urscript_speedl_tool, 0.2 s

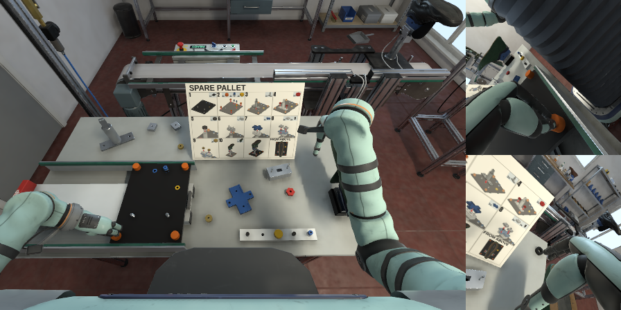R 251 477 384, 0 100 0, 34 -1 94, 81, tips 13 -10 103, 18 89 104, 3 89 105. L -347 622 151, 0 100 0, -100 0 -1, 0, tips 13 -33 104, 14 -47 105, 6 -36 62. Base. Head 0 54. Camera 718, 0 82 57, 100 0 0

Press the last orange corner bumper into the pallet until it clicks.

speedl(in_tool([0.000, 0.000, 0.000, 0.00, 0.00, 0.00]), a=5) # right
rq_move(28) # right
set_thumb([0.000, 0.000, 0.000]) # right
set_index([-0.018, 0.000, 0.000]) # right
set_middle([0.003, -0.175, -0.070]) # right
speedl(in_tool([0.000, 0.000, 0.000, 0.00, 0.00, 0.00]), a=5) # left
rq_move(247) # left
set_thumb([-0.004, 0.007, 0.002]) # left
set_index([0.000, 0.000, 0.000]) # left
set_middle([0.000, 0.000, 0.000]) # left
set_base([0.000, 0.000, 0.00])
set_head([0.00, 0.00])
